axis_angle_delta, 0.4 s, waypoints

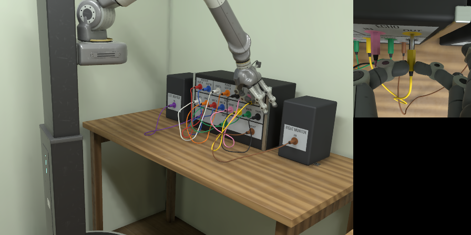R 662 -251 224, 39 8 -92, 20 -98 0, 7, tips 0 -17 158, 30 93 177, 0 13 161, -30 93 177. Camera -419 -1528 599, 47 84 -27, 88 -48 3

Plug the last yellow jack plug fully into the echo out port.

position: 0.5 0.1 0.2; rotation: -0.30 -0.61 -0.74 0.1; gripper: 0.0; thumb: 0.0 2.1 -1.5; index: 0.0 0.1 -0.1; middle: 0.0 -3.2 -2.4; ring: 0.0 0.1 -0.1
